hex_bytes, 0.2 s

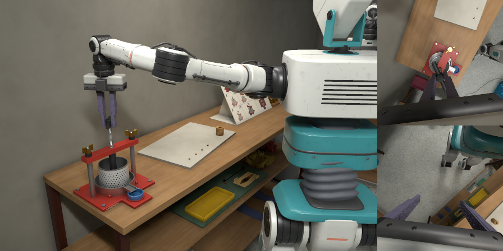R 672 294 1263, 0 100 0, -100 0 6, 128. L -269 386 1038, 0 100 0, 99 0 -12, 23. Base. Camera 645, 0 36 93, 100 0 0

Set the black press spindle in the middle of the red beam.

8008008008008008000008007FD80E7FF800AC8824800800800
